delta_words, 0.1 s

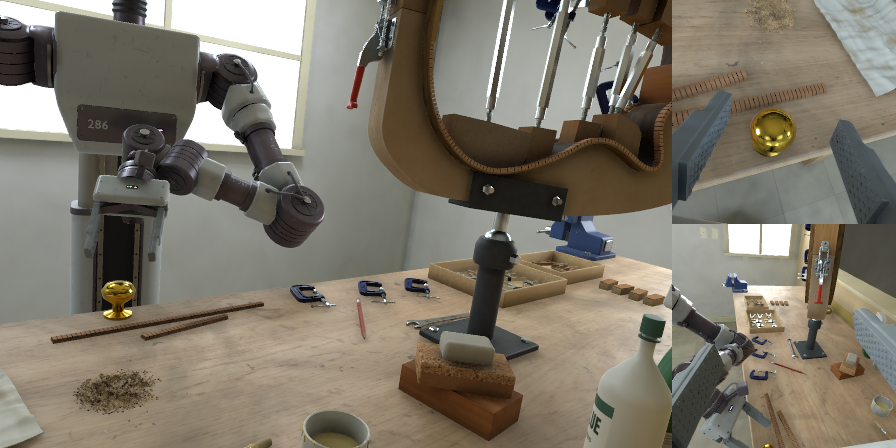R -439 -152 659, 92 7 38, 38 -34 -86, 104. L -299 230 737, 17 61 -78, -98 -1 -22, 78. Camera 326, 2 20 98, 99 -12 0

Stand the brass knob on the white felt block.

R right 0 tipaway 0 L down 4 near 2 tipaway 0
